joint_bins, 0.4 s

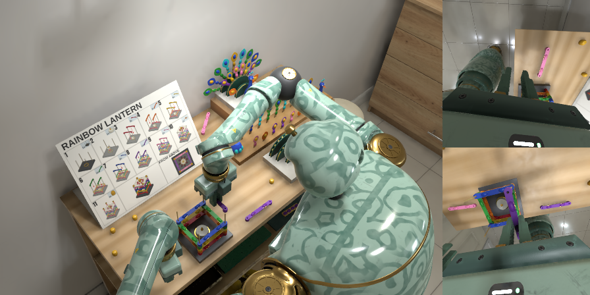R joints 118 6 -95 103 -107 100 -108, 413 42 158, 0 1 -100, -14 -99 -1, 11. L joints 95 70 -75 137 134 -120 -3, 379 277 130, 0 0 -100, 94 -35 0, 22. Torso joints 218. Base. Camera -29 555 1166, 42 -50 -76, -77 -64 0

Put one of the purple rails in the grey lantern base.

126 128 127 129 126 126 130 0 128 128 128 128 128 128 128 51 128 128 128 128
